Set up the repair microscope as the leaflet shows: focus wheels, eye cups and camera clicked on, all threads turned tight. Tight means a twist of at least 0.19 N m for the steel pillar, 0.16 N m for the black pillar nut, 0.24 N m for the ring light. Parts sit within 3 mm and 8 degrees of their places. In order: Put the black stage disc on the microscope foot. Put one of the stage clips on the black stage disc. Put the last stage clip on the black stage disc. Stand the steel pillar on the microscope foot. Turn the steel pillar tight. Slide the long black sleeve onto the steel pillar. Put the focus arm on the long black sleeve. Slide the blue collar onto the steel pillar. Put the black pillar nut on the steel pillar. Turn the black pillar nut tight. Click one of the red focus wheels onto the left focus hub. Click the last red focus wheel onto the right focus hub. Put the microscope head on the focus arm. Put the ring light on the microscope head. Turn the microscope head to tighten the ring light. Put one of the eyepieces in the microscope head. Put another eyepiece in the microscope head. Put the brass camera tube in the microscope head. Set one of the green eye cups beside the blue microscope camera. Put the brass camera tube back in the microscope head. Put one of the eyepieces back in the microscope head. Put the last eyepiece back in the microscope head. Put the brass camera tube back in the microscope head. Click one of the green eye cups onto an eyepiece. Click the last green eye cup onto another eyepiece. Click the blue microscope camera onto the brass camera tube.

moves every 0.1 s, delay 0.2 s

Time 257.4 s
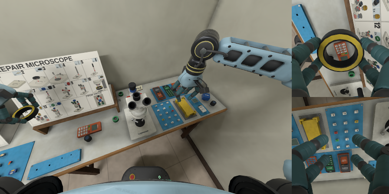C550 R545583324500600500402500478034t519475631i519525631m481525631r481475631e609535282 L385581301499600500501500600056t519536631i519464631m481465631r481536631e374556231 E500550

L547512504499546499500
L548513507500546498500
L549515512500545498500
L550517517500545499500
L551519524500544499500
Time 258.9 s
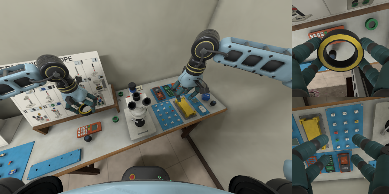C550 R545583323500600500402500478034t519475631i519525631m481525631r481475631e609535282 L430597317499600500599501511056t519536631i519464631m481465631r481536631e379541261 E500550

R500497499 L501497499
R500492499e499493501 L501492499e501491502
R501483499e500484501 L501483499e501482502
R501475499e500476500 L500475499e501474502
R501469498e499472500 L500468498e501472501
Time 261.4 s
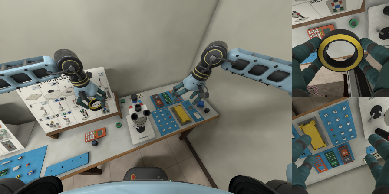C550 R549592324481598497402481503086t519448631i519551631m481551631r481449631e615540276 L443596324500600500599500511056t518536631i519464631m481465631r481536631e385537271 E500550

R514527500482533526500 L572492520i501520496m501521496r501481497
R513527500479531525500 L573492514i501520496m501521496r501481497
R512526501477529525500 L574491508i501520496m501521496r501481497
R512527501474527524500 L574492502i501520496m501521496r501481497
R511528501472526524500 L574492497i501520496m501521496r501481497
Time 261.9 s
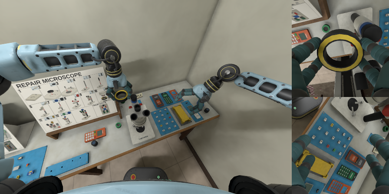C550 R554604325442581492431456557088t519448631i519552631m481552631r481448631e623550263 L474592334499600500599501511056t518536631i519464631m481465631r481536631e407530292 E500550

R510530501470523524500 L574492490i501520496m501521496r501481497e562495516
R508532501468521523500 L573493485i501520496m501521496r501481497e563494510
R503534500467518523500 L571498480i501520496m501521496r501481497e562498506
R496534500468515522500 L567506477i501520496m501521496r501481497
R486526498475511517500 L557524477i501520496m501521496r501481497
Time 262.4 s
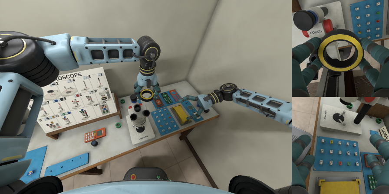C551 R558617325413549489474474593088t519448631i519552631m481552631r481448631e623558262 L507590331499600500599501511056t518536631i519464631m481465631r481536631e434528301 E500550

R479516497483507511500 L544543481500500500500i501520496m501521496r501481497
R481506497491503505500 L529558486i501520496m501521496r501481497
R489502497496501502500 L517563491i501520496m501521496r501481497
L507556495i501520496m501521496r501481497
L502543497i501520496m501521496r501481497
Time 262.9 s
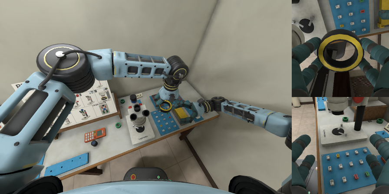C551 R552626325404526489489500599088t519448631i519552631m481552631r481448631e617567269 L528605323498600499599502511056t518536631i519464631m481465631r481536631e455534302 E500550

R499499499 L499525498i501520496m501521496r501481497
Li501520496m501521496r501481497
Li501520496m501521496r501481497
Li501520496m501521496r501481497
Li501520496m501521496r501481497
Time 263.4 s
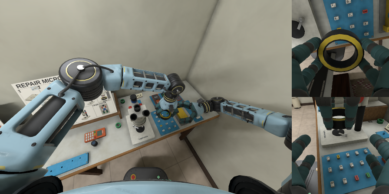C551 R551626325404526489489500599088t519448631i519552631m481552631r481448631e617568269 L530620322499600500599501511056t518536631i519464631m481465631r481536631e459543302 E500550

L499499500t500487499i501520496m501521496r501481497
Li501520496m501521496r501481497
R498499499 L499499499i501520496m501521495r501481497
R497498499 Li501520496m501521495r501481497
Li501520496m501521495r501481497
Li501520496m501521496r501481497
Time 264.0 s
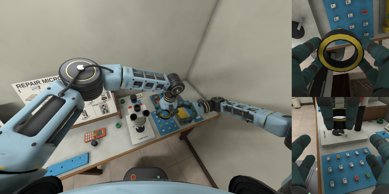C551 R551626325404526489489500599088t519448631i519552631m481552631r481448631e617568269 L530620323499600500599501511056t519536631i519464631m481465631r481536631e459543302 E500550

Lt499487498i501520496m501521496r501481497
Li501520496m501521496r501481497
Li501520496m501521496r501481497
R498500499 Li501520496m501521496r501481497
R494500498 Li501520496m501521496r501481497
R488500497 Li501520496m501521496r501481497
R480500496 Li501520496m501521496r501481497
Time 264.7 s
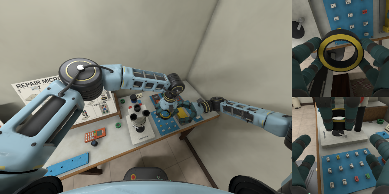C551 R551626325404526489489500599088t519448631i519552631m481552631r481448631e617568269 L530620322499600500599501511056t518536631i519464631m481465631r481537631e459543302 E500550

R473500495 Li501520496m501521496r501481497
R468500494 Li501520496m501521496r501481497
R467499494 Li501520496m501521496r501481497
R470499495e495500508 Li501520496m501521496r501481497
R477499496 Li501520496m501521496r501481497
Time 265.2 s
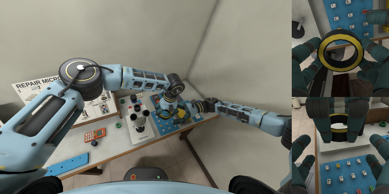C551 R541626324404526489489500599088t519448631i519552631m481552631r481448631e616568270 L530620322499600500599501511056t518536631i519464631m481465631r481537631e459543302 E500550

R484499497 Li501520496m501521496r501481497
R491499498 Li501520496m501521496r501481497
Li501520496m501521496r501481497
Li501520496m501521496r501481497
Li501520496m501521496r501481497
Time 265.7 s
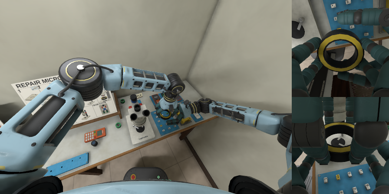C551 R533626323404526489489500599088t519448631i519552631m481552631r481448631e615568272 L530620322499600500599501511056t518536631i519464631m481465631r481537631e459543302 E500550

Li501520496m501521496r501481497
Li501520496m501521496r501481497
Rt500510500i500489500m500490500r500511500 Li501520496m501521496r501481497
Rt500512500i500488500m500488500r500512500 Li501520496m501521496r501481497
Rt500511500i500488500m500489500r500512500 Li501520496m501521496r501481497
Rt500511500i500488500m500489500r500512500 Li501520496m501521496r501481497
Rt500499500i500498500m500488500r500512500 Li501520496m501521496r501481497
Ri500501500m500488500r500512500 Li501520496m501521496r501481497
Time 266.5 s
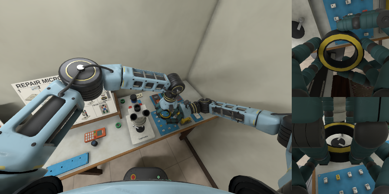C551 R533626323404526489489500599068t519458631i519542631m481542631r481459631e615568272 L530620322499600500599501511056t518536631i519464631m481465631r481537631e459543302 E500550

Rt500505499i500493499m500495499r500505499 Li501520496m501521496r501481497
Rt500520497i500473495m500479494r500521494 Li501520496m501521495r501481497
Rt500532493i500456487m500464485r500536485 Li501520496m501521496r501481497
Rt500535491i500450481m500462481r500537481 Li501520496m501521496r501481497
R499499499t500538489i500447478m500474485r500526485 Li501520496m501521496r501481497
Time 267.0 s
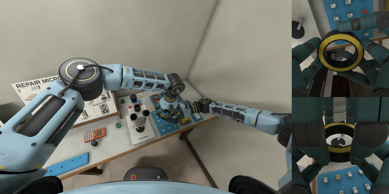C551 R533626323404526489489500599065t519459631i519540631m481526630r481475630e615568272 L530620322499600500599501511056t518536631i519464631m481465631r481537631e459543302 E500550

Rt500539488i500446477m500483490r500517490 Li501520496m501521496r501481497
Li501520496m501521496r501481497
Rt500538489 Li501520496m501521496r501481497
Li501520496m501521496r501481497
Li501520496m501521496r501481497
Lt500493499i501511498m501512498r501489499
Lt500499500i500501500m500501500r500499500
Lt500502500i500498500m500498500r500502500
Lt500504500i500496500m500496500r500504500
Lt500508500i500492500m500491500r500507500
Lt500508500i500492500r500507500
Lt500504500i500495500r500504500
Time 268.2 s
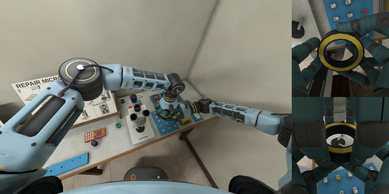C551 R533626323404526490489500599063t519461630i519540631m481506624r481495623e615568272 L530620322499600500599501511061t519539631i519462631m481463631r481539631e459543302 E500550

Lm500498500r500501500
L499495499t500499500
L499485499i500501500
L498470499500497499500
L497453499500490499500
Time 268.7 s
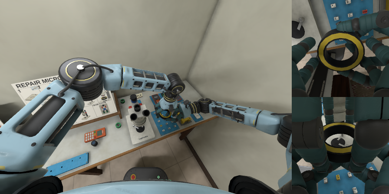C551 R533626323404526489489500599063t519461630i519540631m481506624r481495623e615568272 L530619322499600500599501511074t519545631i519455631m481455631r481545631e459542302 E500550

R496502498 L492441499501480500500
R490509497 L486434497501470500500
R481519494501500500500 L476437496500462500500e477461492
R470530492 L464446496500458500500
R458536489501500500500 L452460495500456500500
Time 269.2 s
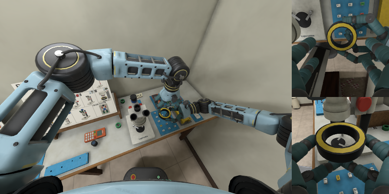C551 R532627323404526489489500599063t519461630i519540631m481506624r481495623e614569273 L528599322500600501595500531073t519545631i519456631m481455631r481545631e455532301 E500550

R449537488501500500500 L442475495500456500500
R442530488 L436490494500457500500
R439518489 L434504493500460500500
R443507491501501499500 L442515493500466500500
R455500494 L460523495499476500500
